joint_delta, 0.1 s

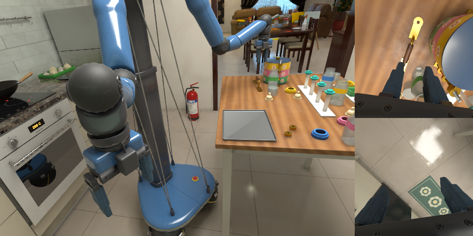R joints 37 29 85 0 -114 -37, 491 -525 201, 0 0 -100, 0 100 0, 94. L joints 66 22 91 0 -113 -112, 277 650 169, 1 0 -100, 72 69 1, 36. Torso joints 803. Base. Camera 787 -650 519, -63 61 -48, 73 67 -10

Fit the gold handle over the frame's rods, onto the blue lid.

L501472482500543437500 B500500500
